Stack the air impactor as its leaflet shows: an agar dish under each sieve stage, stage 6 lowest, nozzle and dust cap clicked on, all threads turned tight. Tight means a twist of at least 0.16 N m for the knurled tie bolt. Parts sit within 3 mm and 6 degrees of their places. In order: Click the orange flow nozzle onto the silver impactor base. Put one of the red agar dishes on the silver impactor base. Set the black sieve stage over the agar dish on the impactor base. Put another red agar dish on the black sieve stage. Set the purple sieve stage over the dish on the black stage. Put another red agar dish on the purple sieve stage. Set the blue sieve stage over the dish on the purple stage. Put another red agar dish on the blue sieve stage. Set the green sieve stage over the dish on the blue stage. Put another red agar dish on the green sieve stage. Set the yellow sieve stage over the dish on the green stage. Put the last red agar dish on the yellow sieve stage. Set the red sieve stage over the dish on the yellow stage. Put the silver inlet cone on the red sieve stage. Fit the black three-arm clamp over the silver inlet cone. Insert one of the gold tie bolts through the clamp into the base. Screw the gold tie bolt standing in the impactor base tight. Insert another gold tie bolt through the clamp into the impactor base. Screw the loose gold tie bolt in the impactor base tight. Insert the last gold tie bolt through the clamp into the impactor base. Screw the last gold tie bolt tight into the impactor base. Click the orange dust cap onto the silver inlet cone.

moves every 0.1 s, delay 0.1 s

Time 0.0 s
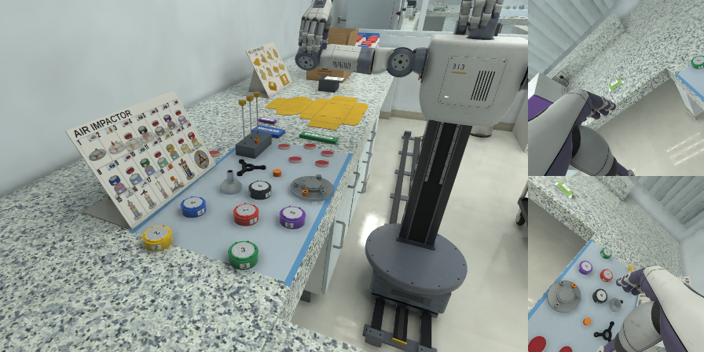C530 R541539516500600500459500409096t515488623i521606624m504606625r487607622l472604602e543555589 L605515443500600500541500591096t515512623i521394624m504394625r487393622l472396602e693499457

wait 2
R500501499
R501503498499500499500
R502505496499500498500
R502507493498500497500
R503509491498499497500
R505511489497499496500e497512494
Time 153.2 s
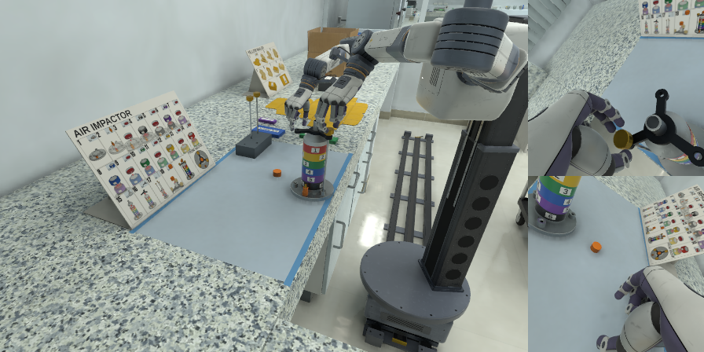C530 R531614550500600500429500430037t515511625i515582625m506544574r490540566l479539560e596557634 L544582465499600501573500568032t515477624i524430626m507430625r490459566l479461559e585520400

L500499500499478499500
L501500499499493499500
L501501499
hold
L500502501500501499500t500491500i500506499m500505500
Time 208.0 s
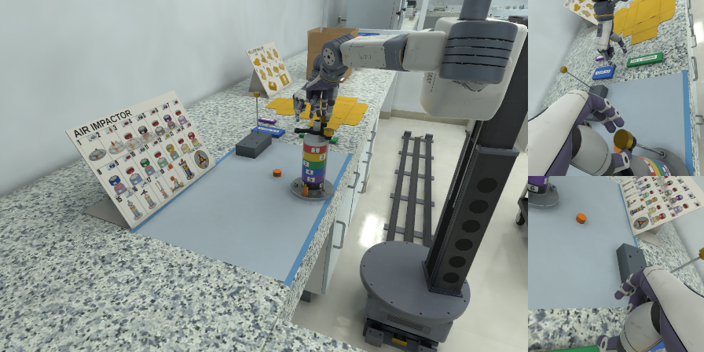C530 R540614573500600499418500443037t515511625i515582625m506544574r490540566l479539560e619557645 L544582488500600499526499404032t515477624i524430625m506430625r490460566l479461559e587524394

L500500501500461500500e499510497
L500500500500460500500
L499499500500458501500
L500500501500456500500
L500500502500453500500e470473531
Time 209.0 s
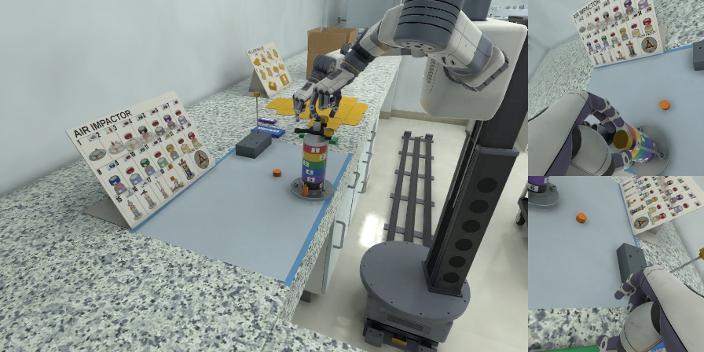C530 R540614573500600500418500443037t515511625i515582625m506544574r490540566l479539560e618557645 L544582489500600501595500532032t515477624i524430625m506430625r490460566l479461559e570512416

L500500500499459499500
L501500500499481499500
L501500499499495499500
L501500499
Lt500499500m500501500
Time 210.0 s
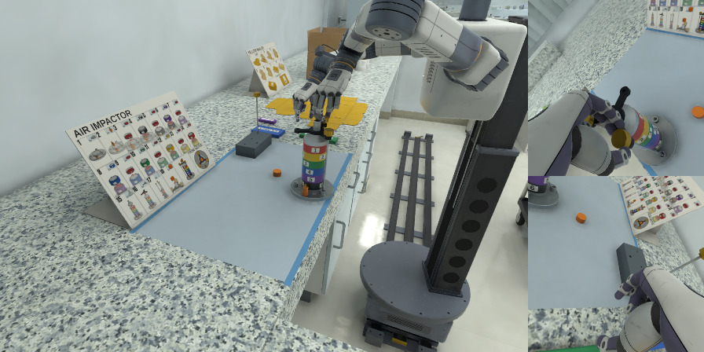C530 R540614573500600500418500443037t515511625i515582625m506544574r490540566l479539560e618557645 L544584489500600500565500576024t515473624i524434625m506434626r490460566l479461559e563509430

L500501501t500497499i500501499m500502499
L500501501500514500500t500491498i499503499m500506499r500500498l500500499e505498492
L500501500500535500500t501490498r500500497l501500497
L501500499500549500500t501490497i499505499m500506498
L501500499500553500500t501489497m500507498r500500497l501499497e529516449
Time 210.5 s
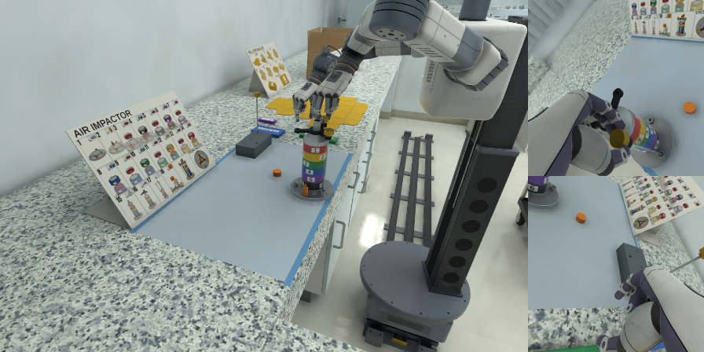C530 R540614574500600499418500443037t515511625i515582625m506544574r490540566l479539560e618557645 L544584489500600500581500559021t515471624i523435625m506435625r490460564l479461558e565509425

L500500499500553500500t500488496i499507498m500507497r500500497
L500500500500553500500t500486496m500508497l500500498e539525447
L500500500501551500500t500484495i499508498m500508497r500500497l500500498
L500500499501548500500l500500498
L500500499501545500500r500499497l500499498e526519477
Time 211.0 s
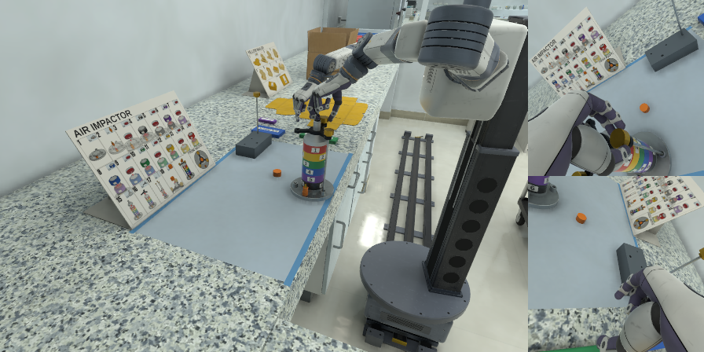C530 R540614573500600499418500443037t515511625i515582625m506544574r490540566l479539560e619557645 L544584489500600499595499468020t516471624i523436625m506435625r490460560l479460554e581521400

L500500500501542500500l500499498
L500500500501540500500
L500500500501540500500r500499498l500499499e501516496
L499500500500541500500e492516502
L499500500500542500500e486516506
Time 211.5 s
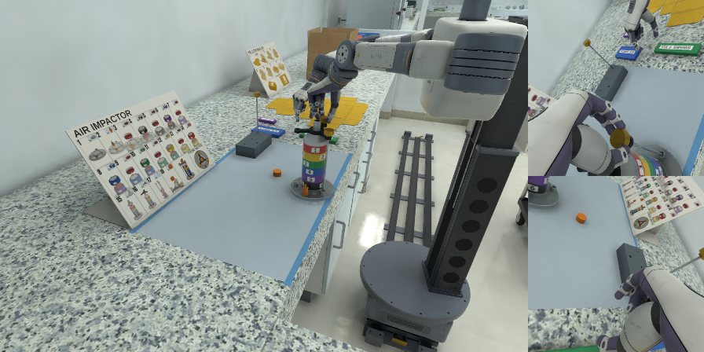C530 R540614573500600500418500443037t515511625i515582625m506544574r490540566l479539560e619557645 L544584488500600500546500411020t516471624i524436625m506435625r490459557l478459552e589529392

L499500500500546500500r499498499
L499500500500550500500
L499500500500553500500
L499500500500554500500
L499500501499554500500
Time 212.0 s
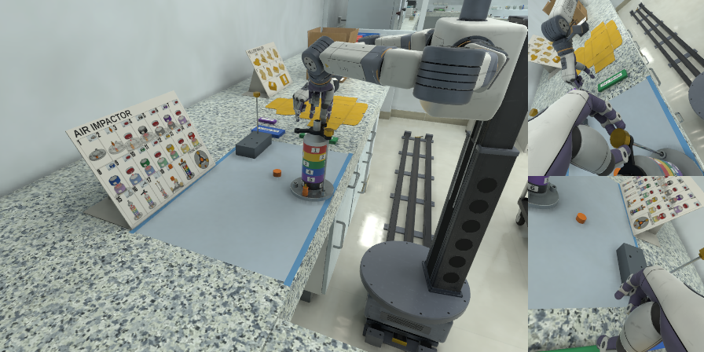C530 R540614573500600500418500443037t515511625i515582625m506544574r490540566l479539560e618557645 L544584488500600500463500407020t516470624i524436625m506435625r490457556l478458551e577533400

L500500501499554500500
L500500501499555500500e468494541
L500500501499555500500e472491541
L500500501498554500500e476491540
L500500501498554501500t499485495e481489537
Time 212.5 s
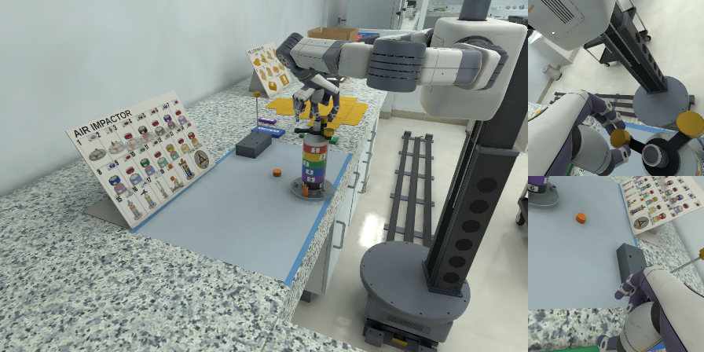C530 R540614573500600500418500443037t515511625i515582625m506544574r490540566l479539560e618557645 L544584489500600502402501479020t516471624i524436625m506436625r490457556l478458551e561532419

L500500501499554501500e488473534
L500500501499551501500e493464533
L500500501498534501500
L500500501498515501500
L500500500
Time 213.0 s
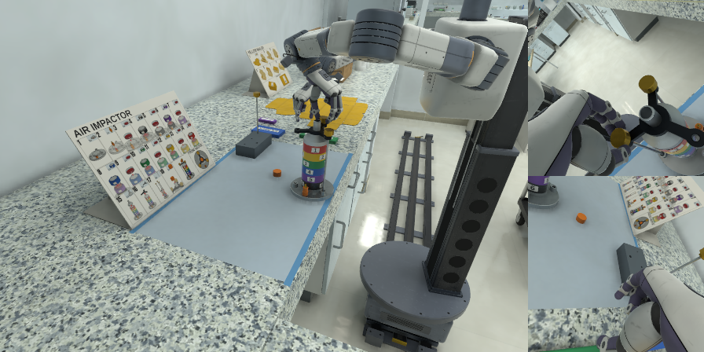C530 R540614573500600500418500443037t515511625i515582625m506544574r490540566l479539560e618557645 L544584489500600501420500560020t517471624i524436625m506436625r490457556l478458551e556522435

hold
Lt498488497i499506498m500506498
L500498500500498500500t499495499i500502499m500502499
L500497500500496500500t500501500i500499500m500499500e501495501
L500495500500492500500t500503500i500497500m500497500
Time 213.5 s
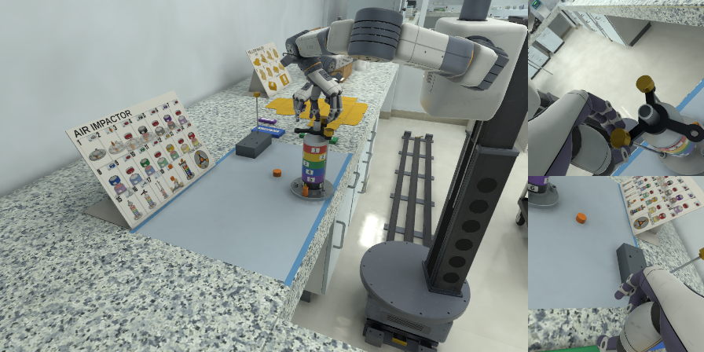C530 R540614573500600500418500443037t515511625i515582625m506544574r490540566l479539560e619557645 L544584489500600500422500562021t516471624i524435625m506435625r490457556l478458551e556522435

L500493500499486501500t500504500i500496500m500496500
L500494500500472501500
L500498499500457500500t500501500i500497500r500501502l500501501e509502479
L499501498500448500500t500501500m500499500r500502504l501502503
L499501498500446500500t499501500m500499500r501503505l501503504e517503467
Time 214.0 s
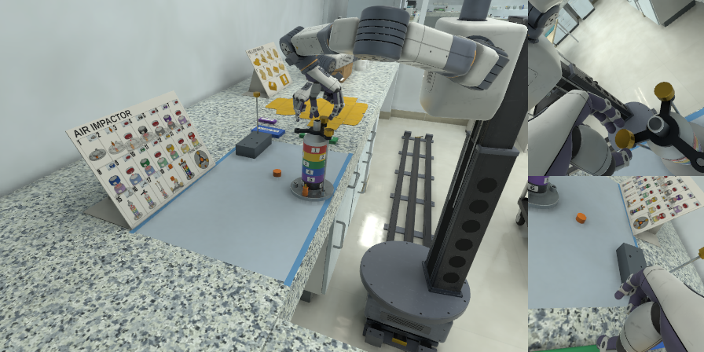C530 R540614574500600499418500443037t515511625i515582625m506544574r490540566l479539560e619557645 L544582489500600500403500526030t516475624i524431625m506431625r490457556l478458551e558521430

L500500499500446500500r500501506l501501505
L501499499500446500500e526502461
L501500499501447500500r500499503l500500503
L501500499501446501500r500500502e534503460
L501500499500447501500r500500502l500500502
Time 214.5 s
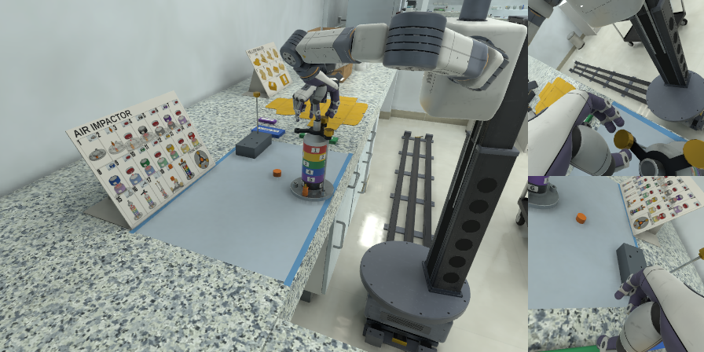C530 R540614573500600499418500443037t515511625i515582625m506544574r490540566l479539560e619557645 L543582489500600499425500434031t515476624i524430625m506430625r490459564l479461558e569523411

L501500500500447500500
L501500500501449500500r500501501
L501500500501453501500
L501500500501457501500
L501500501500460501500
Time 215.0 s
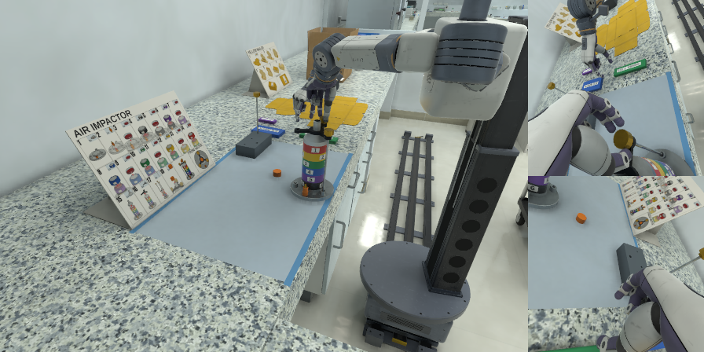C530 R540614573500600499418500443037t515511625i515582625m506544574r490540566l479539560e619557645 L544582488501600500508499400031t515476624i524430625m506430625r490460566l478461559e585525395

L501500501500461500500e508505494
L500499501500461500500e501511496
L500500500500459500500e493511502
L499500500500458501500
L499500501500455501500
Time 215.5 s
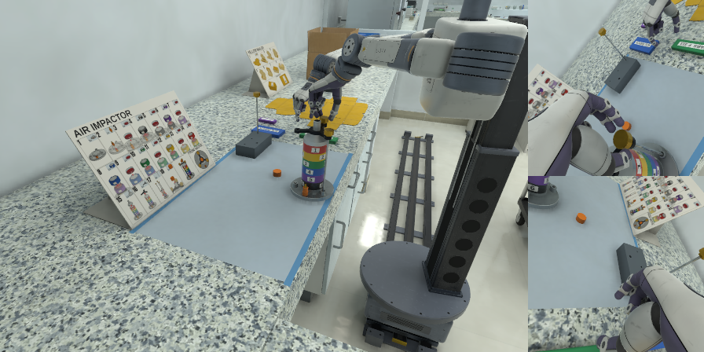C530 R540614573500600500418500443037t515511625i515582625m506544574r490540566l479539560e619557645 L544582488501600500572499430031t515476624i524430625m506430625r490460566l478461559e588528393

L500500502500452500500
L500500502499449500500
L499500501499448500500e460473548
L499500501499446500500
L500500500499446499500e467480553
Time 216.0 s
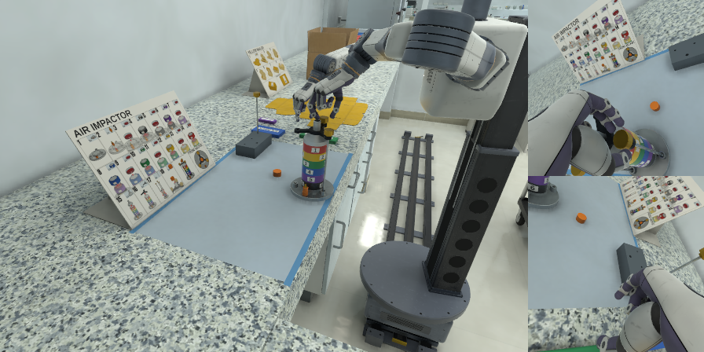C530 R540614573500600500418500443037t515511625i515582625m506544574r490540566l479539560e618557645 L544582489500600501599500511031t515476624i524430625m506430625r490460566l478461559e573519409

L501500500499446499500e473481553
L500500500498449499500e483475548
L500500500498465499500e492479533
hold
hold
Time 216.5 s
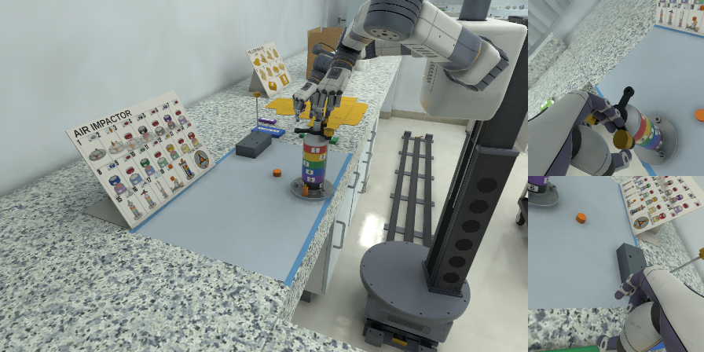C530 R540614574500600500418500443037t515511625i515582625m506544574r490540566l479539560e618557645 L544582489500600500556500583031t515476624i524430625m506430625r490460566l478461559e562509432

hold
L500500500500500500500
hold
L500501501t500496500i500505500m500505500
L500505500500502500500
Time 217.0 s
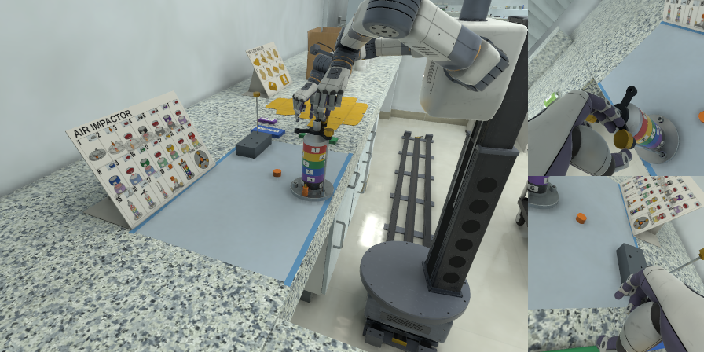C530 R540614573500600500418500443037t515511625i515582625m506544574r490540566l479539560e618557645 L544582489500600500554500584031t515476624i524430625m506430625r490460566l478461559e562508433

L500507500500503500500i500505500m500505500
L500505500t500497500i500505500m500500499
L500503500500501500500i499500500m500499500
L500501501t499500500i499501500m500502500
L500500500500510500500t500494499i499504499m500506499r500500499l501500499
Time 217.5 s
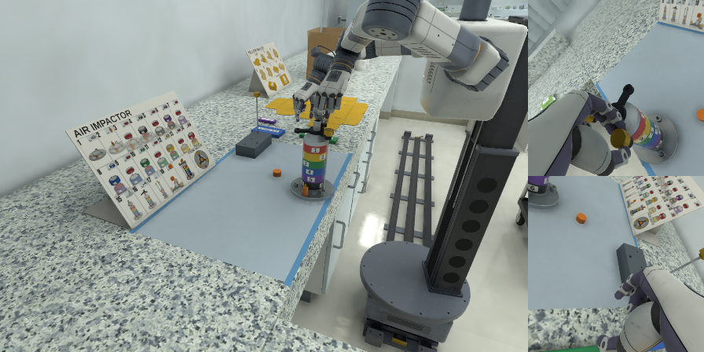C530 R540614573500600500418500443037t515511625i515582625m506544574r490540566l479539560e618557645 L544584489500600500557500582023t515472624i524435626m506433625r490460566l478461559e561509433

L500500500500531500500t501489497i499508498m500508498r500500497l501500497
L500500499501548500500t501491498i499506498m500506498e520504462
L501500500501554500500t501490497i499506498m500506497r500500497l501500497
L501500500500555500500t501489497r500500497l500500498
L500500500500554500500t500487496i499507498m500507497l500500498e537524446
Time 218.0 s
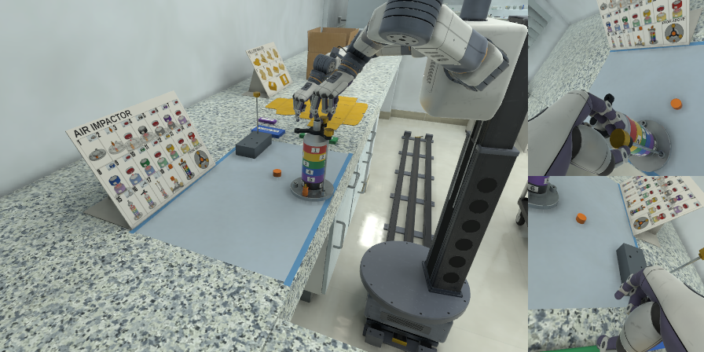C530 R540614573500600499418500443037t515511625i515582625m506544574r490540566l479539560e618557645 L544584489500600500593499536021t516471624i523436625m506435625r490460563l479461556e568512418

L500500500500553500500t500486496i499508498r500500497l500500498
L500500500501550501500t501484495m500508497l500499498
L500500499501547500500r500499497l500499498e531522470
L500500499501544500500l500499498
L500500500500540501500
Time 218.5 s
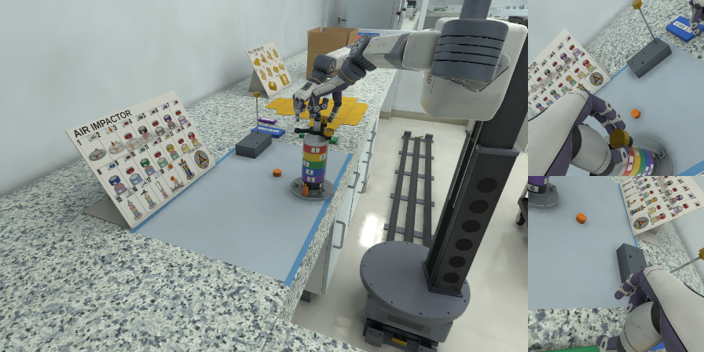C530 R540614573500600500418500443037t515511625i515582625m506544574r490540566l479539560e619557645 L544585489501600500585499447020t515470624i523436625m506435625r490460559l479460553e585524396

L499500500500539500500r500499499l500499498
L499500500500540500500e497515499
L499500500501541500500e491517503
L499500500500543500500m500507498r499499499e485517506
L499500500500548500500
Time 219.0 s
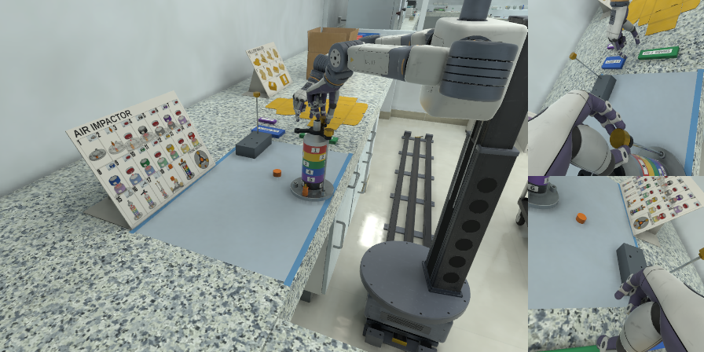C530 R540614573500600500418500443037t515511625i515582625m506544574r490540566l479539560e619557645 L544585488500600500528500404020t516471624i523436625m506435625r490459557l478458551e587531393

L499500500500552500500
L499500501500554500500t499485495r500499499
L499500501500555500500
L499500501499555500500e464499537
L500500501499556500500
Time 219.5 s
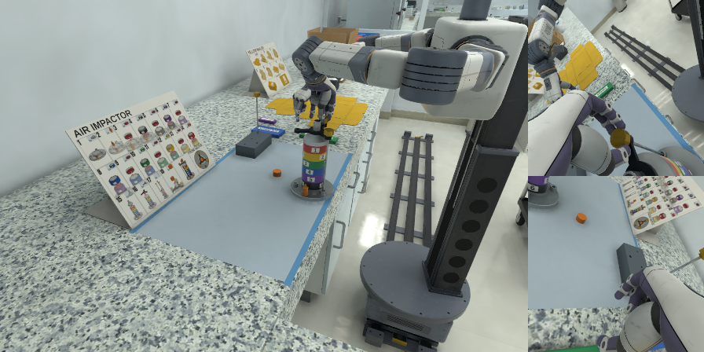C530 R540614573500600500418500443037t515511625i515582625m506544574r490540566l479539560e618557645 L544585488500600501441501419020t516470624i524436625m506435625r490457556l478458551e572535404

L500500501499556500500e469492542
L500500501498555500500
L500500501498556500500e477491540
L500500502498556500500e482480540
L500500502499556501500e490464536
